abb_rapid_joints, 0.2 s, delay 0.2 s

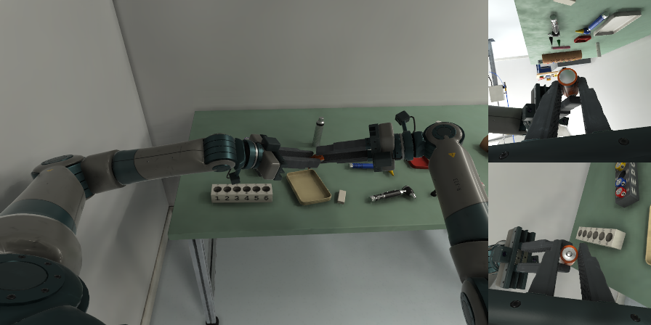R joints 61 -4 -28 52 -90 87 6, 702 174 222, -23 90 -36, 35 -27 -90, 25. L joints 45 59 -52 122 40 -31 31, 674 194 217, 75 -58 -31, 62 79 1, 25. Torso joints 758. Camera 129 50 635, 65 43 -63, 55 -84 0
T_ROB_R: MoveAbsJ [61.3,-4.2,-28.0,52.5,-89.9,86.6,6.3], vmax, fine, tool0;
T_ROB_R: g_MoveTo 24.8;
T_ROB_L: MoveAbsJ [45.3,59.5,-52.1,122.3,40.0,-31.3,31.3], vmax, fine, tool0;
T_ROB_L: g_MoveTo 24.8;
Set_torso [757.9];

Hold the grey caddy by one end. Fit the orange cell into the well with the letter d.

T_ROB_R: MoveAbsJ [61.6,-4.1,-27.9,52.0,-89.7,86.8,6.1], vmax, fine, tool0;
T_ROB_R: g_MoveTo 0.4;
T_ROB_L: MoveAbsJ [45.1,59.9,-52.0,122.7,40.1,-31.1,31.4], vmax, fine, tool0;
T_ROB_L: g_MoveTo 59.8;
